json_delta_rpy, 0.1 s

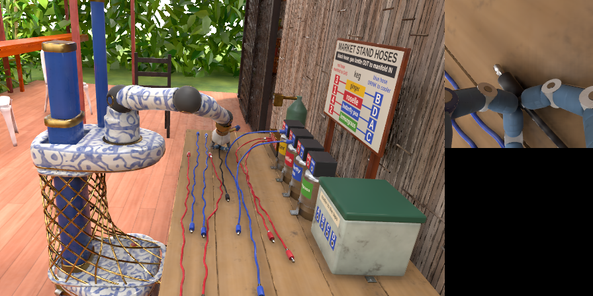R 477 218 11, -1 62 -79, 2 -79 -62, 6, tips 0 -10 130, 12 5 133, -10 0 132. Base. Camera 383 -1339 606, 7 93 -36, 100 -4 7

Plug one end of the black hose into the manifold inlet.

{"arm": {"grip": 0.20, "thumb": {"thumb_x": 0.0, "thumb_y": -1.4, "thumb_z": 0.7}, "index": {"index_x": 1.0, "index_y": 1.4, "index_z": 1.4}, "middle": {"middle_x": -1.4, "middle_y": 1.4, "middle_z": 0.8}}}
